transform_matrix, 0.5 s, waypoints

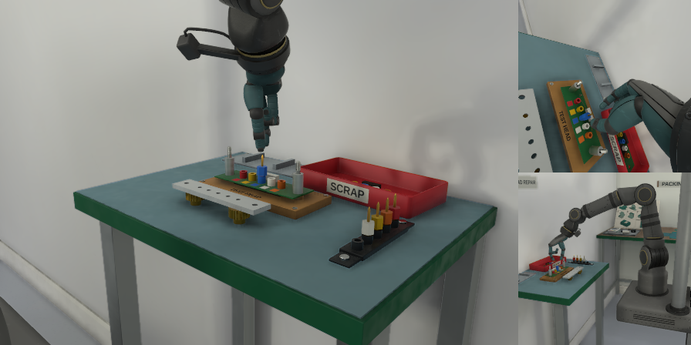R 492 80 82, 0 -4 -100, 86 50 -2, 12, tips 13 22 104, 13 57 106, 6 36 60. Base. Camera 39 -319 206, 72 64 -27, 67 -74 0
matrix: -0.503 0.865 0.001 0.492 0.864 0.502 -0.042 0.080 -0.037 -0.020 -0.999 0.082; gripper: 0.012; thumb: 0.013 0.022 0.104; index: 0.013 0.057 0.106; middle: 0.006 0.036 0.060
base: 0.000 0.000 0.000

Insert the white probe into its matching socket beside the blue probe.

matrix: -0.851 0.526 0.000 0.443 0.526 0.851 -0.003 -0.105 -0.001 -0.003 -1.000 0.067; gripper: 0.013; thumb: 0.013 0.021 0.104; middle: 0.005 0.036 0.062
